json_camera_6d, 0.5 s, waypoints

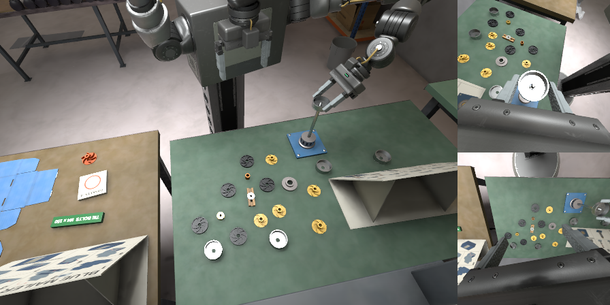R 39 -222 600, 5 58 81, 91 -36 20, 110. L 319 -174 786, -64 59 49, -28 -78 57, 58. Base. Camera 790, -5 -58 -81
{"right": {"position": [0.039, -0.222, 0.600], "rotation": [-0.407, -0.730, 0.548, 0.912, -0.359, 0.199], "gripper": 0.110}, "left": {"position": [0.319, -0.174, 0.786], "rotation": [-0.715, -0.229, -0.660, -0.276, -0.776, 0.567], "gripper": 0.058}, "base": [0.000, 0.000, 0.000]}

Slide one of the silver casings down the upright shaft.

{"right": {"position": [0.040, -0.222, 0.600], "rotation": [-0.407, -0.730, 0.548, 0.912, -0.359, 0.199], "gripper": 0.110}, "left": {"position": [0.326, -0.107, 0.880], "rotation": [-0.715, -0.229, -0.661, -0.277, -0.775, 0.568], "gripper": 0.048}, "base": [0.000, 0.000, 0.000]}
